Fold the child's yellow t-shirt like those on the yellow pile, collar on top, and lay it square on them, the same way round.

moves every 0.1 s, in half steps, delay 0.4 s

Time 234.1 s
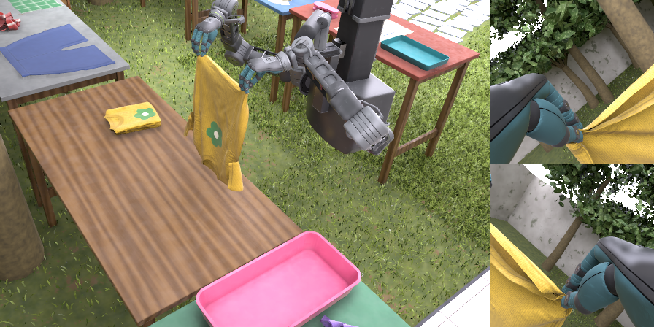C539 R471697650476587456458450424000t515537625i521551626m504552627r488547621e505740742 L512697594453587485583550526000t516460625i521448626m509447626r488453622e599688529

hold
hold
hold
hold
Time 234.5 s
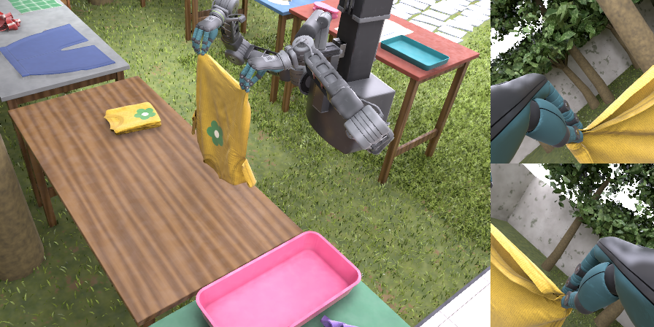C539 R472697650476587456458450424000t515537625i521551626m504552627r488547621e505739743 L512696595452587485583550525000t516460625i521448626m509447626r488453622e599687529

hold
hold
hold
hold
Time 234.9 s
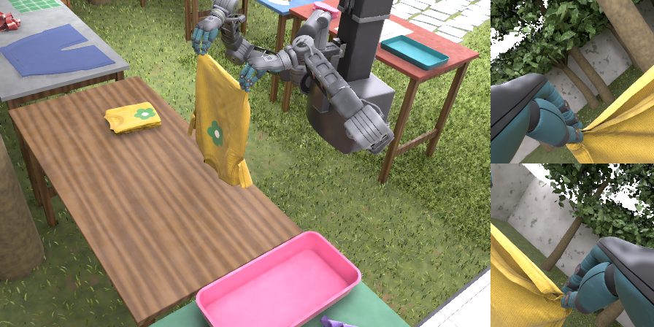C539 R472697650476587456458450424000t515537625i521551626m504552627r488547621e505739743 L512696595452587485583550525000t516460625i521448626m509447626r488453622e599687530

B496499502
B484497506
B469495512
R505502503 B454492518
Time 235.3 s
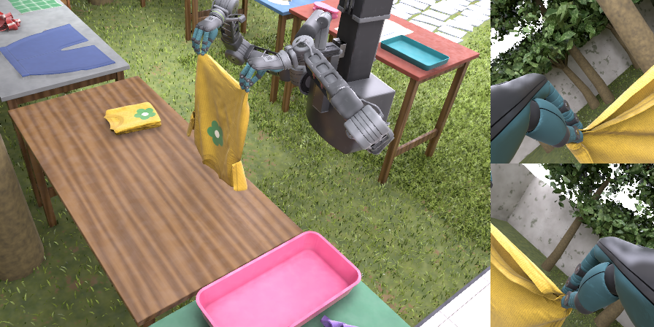C539 R472697650476587456458450424000t515537625i521551626m504552627r488547621e505739743 L512696595452587485583550525000t516460625i521448626m509447626r488453622e599687530

B445490522
B440491523
B441492523
B446494521
